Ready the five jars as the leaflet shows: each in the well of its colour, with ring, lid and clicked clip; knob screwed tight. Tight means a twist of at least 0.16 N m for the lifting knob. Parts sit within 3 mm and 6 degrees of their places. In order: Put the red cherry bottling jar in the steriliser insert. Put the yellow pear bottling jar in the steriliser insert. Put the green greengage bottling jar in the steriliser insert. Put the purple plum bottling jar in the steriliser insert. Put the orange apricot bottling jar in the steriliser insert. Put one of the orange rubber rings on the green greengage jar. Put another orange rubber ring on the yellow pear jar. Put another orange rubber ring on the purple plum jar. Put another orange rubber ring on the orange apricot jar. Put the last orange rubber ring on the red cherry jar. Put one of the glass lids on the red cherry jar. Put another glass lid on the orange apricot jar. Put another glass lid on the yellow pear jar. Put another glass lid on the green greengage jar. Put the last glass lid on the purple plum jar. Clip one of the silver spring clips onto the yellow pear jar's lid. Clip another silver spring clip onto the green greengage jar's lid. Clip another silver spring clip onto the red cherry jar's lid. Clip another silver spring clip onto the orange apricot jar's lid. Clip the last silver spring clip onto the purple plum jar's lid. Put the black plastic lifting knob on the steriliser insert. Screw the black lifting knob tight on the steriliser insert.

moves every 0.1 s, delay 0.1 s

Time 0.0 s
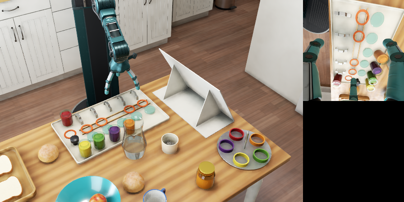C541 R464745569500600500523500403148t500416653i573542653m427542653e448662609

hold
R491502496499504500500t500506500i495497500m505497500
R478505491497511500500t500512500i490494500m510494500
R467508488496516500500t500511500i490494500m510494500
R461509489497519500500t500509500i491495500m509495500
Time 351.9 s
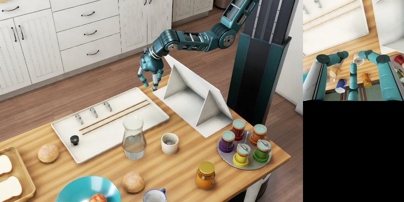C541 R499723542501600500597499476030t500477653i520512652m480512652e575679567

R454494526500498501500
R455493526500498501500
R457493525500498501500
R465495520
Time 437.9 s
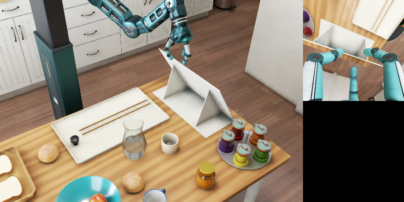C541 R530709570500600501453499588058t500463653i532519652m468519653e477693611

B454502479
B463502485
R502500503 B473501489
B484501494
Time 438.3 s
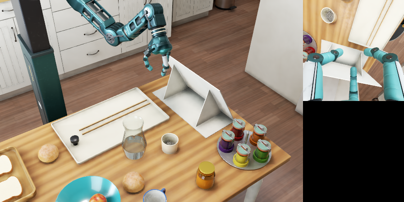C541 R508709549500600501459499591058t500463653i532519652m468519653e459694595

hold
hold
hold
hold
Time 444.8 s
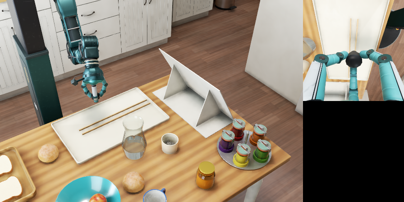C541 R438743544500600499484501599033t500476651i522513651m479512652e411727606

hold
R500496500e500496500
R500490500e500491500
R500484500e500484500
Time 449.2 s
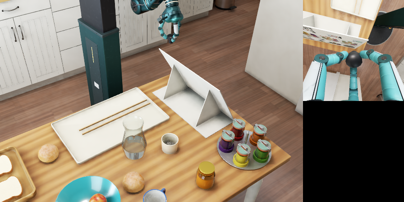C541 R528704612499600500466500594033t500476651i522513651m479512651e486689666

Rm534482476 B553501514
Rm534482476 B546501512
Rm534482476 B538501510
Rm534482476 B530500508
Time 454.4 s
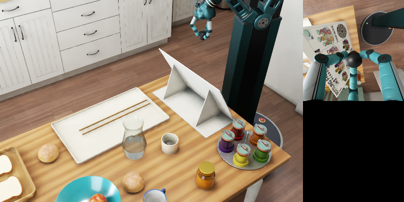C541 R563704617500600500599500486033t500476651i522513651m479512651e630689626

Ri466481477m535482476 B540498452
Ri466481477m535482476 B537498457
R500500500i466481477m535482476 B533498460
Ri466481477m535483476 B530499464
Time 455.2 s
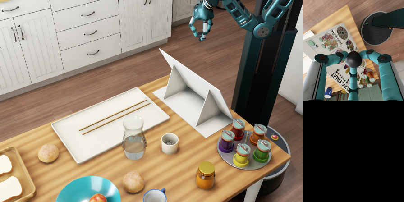C541 R561704614500600500592500461033t500476651i522513651m479512651e628689605

Ri466481477m535482476 B514500484
R500500500i466481477m535482476 B510500487
Ri466481477m535482476 B506500491
Ri466481477m535482476 B503500495
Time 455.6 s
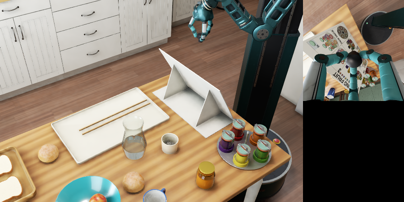C541 R560704612500600501590500457033t500476651i522513651m479512651e627689600

Ri466481477m535482476
Ri466481477m535482476
Ri466481477m535482476
Ri466481477m535482476
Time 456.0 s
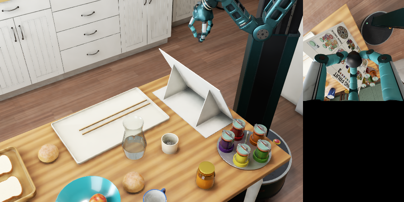C541 R560704613500600500590500457033t500476651i522513651m479512651e627689599

Ri466481477m535482476
Ri466481477m535482476
Ri466481477m535482476
Ri466481477m535482476
Ri466481477m535482476
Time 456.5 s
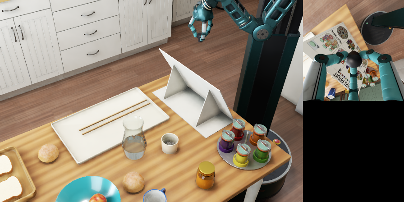C541 R560704613500600500590500457033t500476651i522513651m479512651e627689599

Ri466481477m535482476
Ri466481477m535482476
R500502500i466481477m535482476
R500504500i466481477m535482476e500504500
Ri466481477m535482476
Ri466481477m535482476
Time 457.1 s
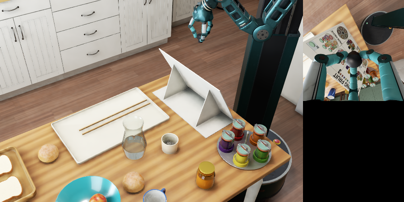C541 R560705613500600500590500457033t500476651i522513651m479512651e627689599

Ri466481477m535482476
Ri466481477m535482476
Ri466481477m535482476
R501501499i466481477m535482476
R504503492500497500500i466481477m535482476
R509506482500493500500i466481477m535482476
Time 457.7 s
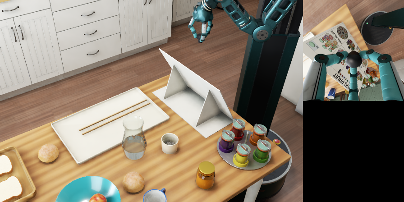C541 R560706613500600500590500457033t500476651i522513651m479512651e627690599

R514511469500489500500i466481477m535482476
R518514460500486500500i466481477m535482476
R521516455500485500500i466481477m535482476
R522516454499484500500i466481477m535482476
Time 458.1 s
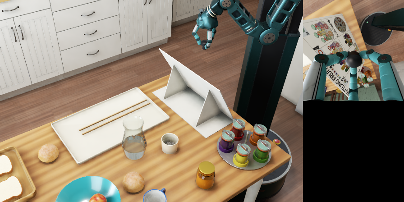C541 R566710601500600501596500470033t500476651i522513651m479512651e635692596

R521516454499484500500i466481477m535482476
R521516454499483500500i466481477m535482476
R521517453499483500500i466481477m535482476
R522517454499484500500i466481477m535482476
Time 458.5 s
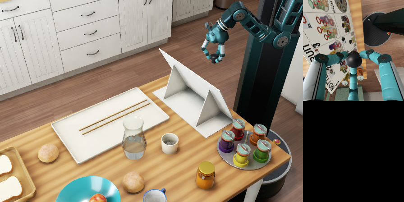C541 R575717581500600501600500494033t500476651i522513651m479512651e647695593

R522516454499484499500i466481477m535482476
R522516454499483499500i466481477m535482476
R521517454499483500500i466481477m535482476
R521517454499484500500i467481477m535482476
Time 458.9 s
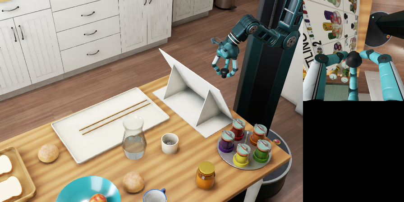C541 R585724562500600501598500519033t500476651i522513651m479512651e654695594

R521516453499484500500m535482476
R520516453499483500500m535482476
R518518452499483500500m535482476
R516519452499484499500m535482476
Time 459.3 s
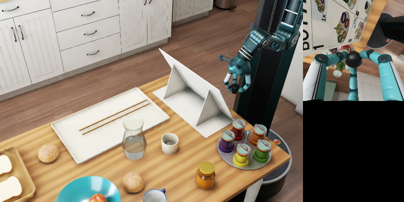C541 R594731542500600501591500542033t500476651i522513651m479512651e655695593

R514520452499484499500m535482476
R513521452499484500500m535482476
R511521453499484500500m535482476
R510520455499485500500m535482476
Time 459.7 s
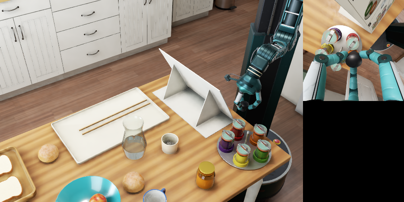C541 R602740522500600501578499563033t500476651i522513651m479512651e651695587

R508517463499488500500m535482476
R506513473499491500500m535482476
R502507485499495500500m535482476
Rm535482476
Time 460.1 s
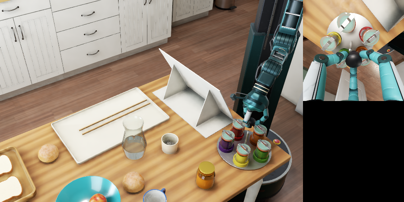C541 R606747506500600501565499576033t500476651i522513651m479512651e648693578

Rm535482476
Rm535482476
R500500500m535482476
R499505499m535482476
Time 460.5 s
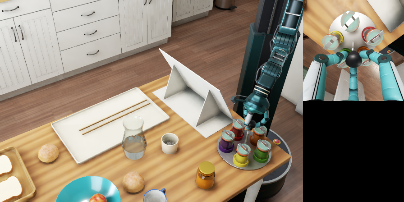C541 R606748505500600500564500577033t500476651i522513651m479512651e648693577

R497511499m535482476
R497513499m535482476
R499511500m535482476
R500507500m535482476
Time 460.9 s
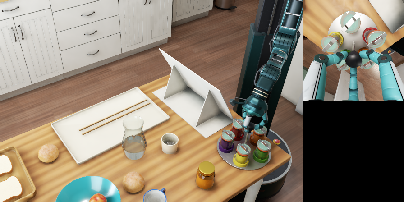C541 R605751505500600500564500577033t500476651i522513651m479512651e647693577

Rm535482476
Rm535482476
Rm535482476
Rm535482476
R500502500500512500500m535482476
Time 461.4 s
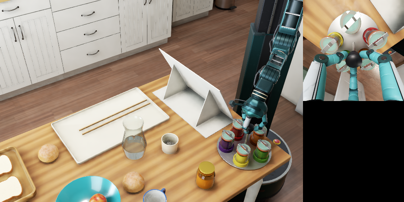C541 R605753505500600500564500577033t500476651i522513651m479512651e647693577

R500502500500527500500m535482476
R500502500500541499500m535482476
R500502500501551499500m535482476
R501502500501556500500m535482476
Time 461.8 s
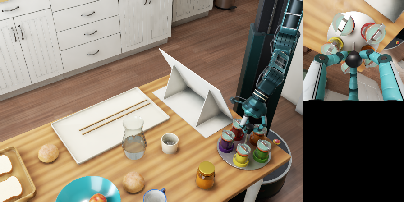C541 R605753505500600500581500558033t500476651i522513651m479512651e647692574

R501502500501557501500m535482476
R501502500501557500500m535482476
R501502499501557500500m535482476
R501502499501557500500m535482476
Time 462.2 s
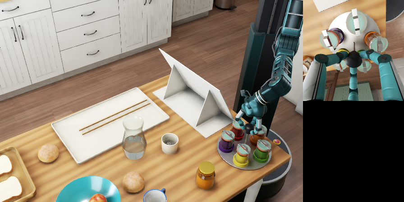C541 R605753505500600499596499472032t500476651i522513651m479512651e645687562

R501502499501557499500m535482476
R501502499501557499500m535482476
R501501499501557499500m535482476
R500501498500556499500m535482476
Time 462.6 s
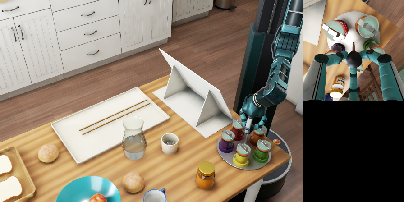C541 R605753505500600499544499410032t500476651i522513651m479512651e637678548

R500501498500557499500m535482476
R500501498500557500500m535482476
R500501498500557499500m535482476
R500501498500557499500m535482476
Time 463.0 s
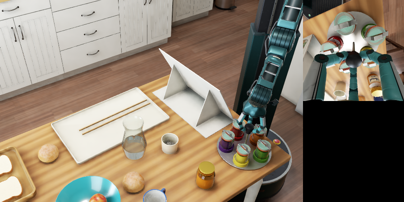C541 R605753505499600500464500407032t500476651i522513651m479512651e628669542

R499501498500557499500m535482476
R499501498499557500500m535482476
R499501498499557500500m535482476
R499501498499557500500m535482476
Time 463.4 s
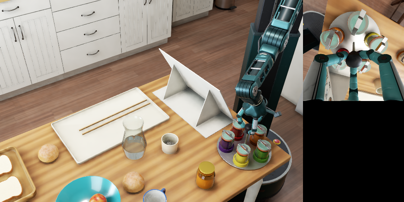C541 R605753505500600501407500463032t500476651i522513651m479512651e625673549

R499501499499556500500m535482476
R499501499499557500500m535482476
R499501499499557500500m535482476
R499501500499557500500m535482476
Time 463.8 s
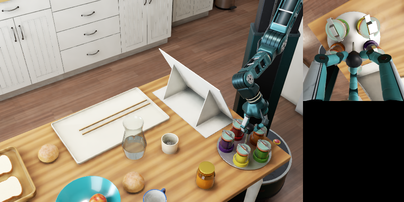C541 R605753505500600501410500543032t500477651i522513651m478512651e630684562

R499501500500557500500m535482476
R499501500500557500500m535482476
R499501501500556501500m535482476
R500501501499550501500m535482476
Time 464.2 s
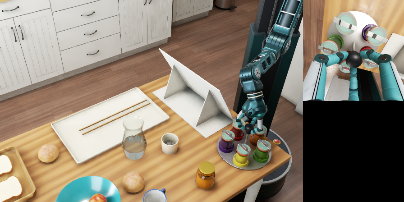C541 R605753505501600501461499592032t500477651i522513651m478512651e640690573

R500501501499542501500m535482476
R500501500500526500500m535482476
R500501500500511500500m535482476
Rt500525487i466482478m535482476
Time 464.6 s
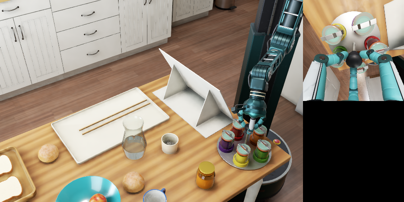C541 R605753505501600500528500596032t500477651i522513651m478512651e645692577

Ri466482478m535482476
Rt500522489i470484482m531485480
Rt500509496i486493494m514493494
Rt500499500i500500501m500500501
Rt500499500i501500500m499500500
Rt500499500i501501500m499501500
Rt500498499i501501499m499501499
Rt500496500i503502500m497502500
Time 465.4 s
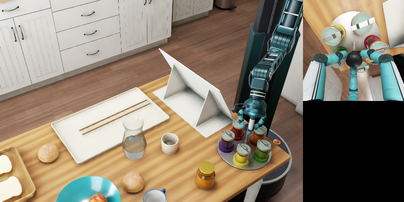C541 R605753505500600500530500595037t500474651i524514652m476514652e646692577

Rt500496500
hold
Rt500498500m498501500
R500500500500499500500t500498501
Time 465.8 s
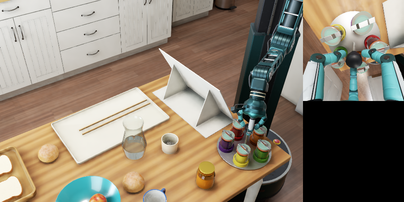C541 R605753505501600500530500595044t500470651i527516652m474515652e646693577

R500500500500488500500t500498501i501501500m498501500
R500500500500473500500t500498501i501501501
R499499500500459500500
R499499500500450500500
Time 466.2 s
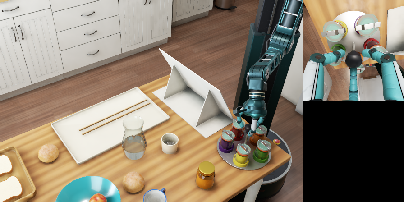C541 R605753505500600500504500600048t500468652i528516652m472516652e644692577

R499500500500445500500
R499500499499444500500
R499499499500444499500
R500499500500444499500
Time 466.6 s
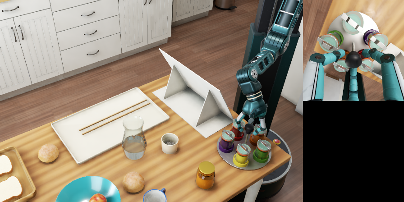C541 R605753505500600500431500573049t500468652i528516653m472516652e636688570

R500500499500444499500
R500500499500444500500
R499499500500444500500
R500500500501444500500
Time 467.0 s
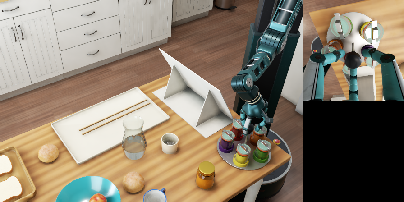C541 R605753505500600499400500509049t500468652i528516653m472516652e627680557

R500500500501444500500
R501499499500444500500
R501499499500444500500
R501499500500444501500
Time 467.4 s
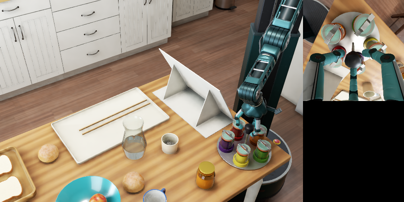C541 R605753505501600499433500426049t500468652i528516653m472516652e624669544

R500500500500444501500
R500501500500444501500
R500500500500444501500
R501500500500444501500
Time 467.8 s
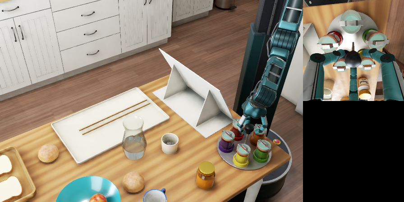C541 R605753505501600500509500400049t500468652i528516653m472516652e631671542

R501500500500444500500
R501500500500444500500
R500501501499444501500
R500501501499444501500
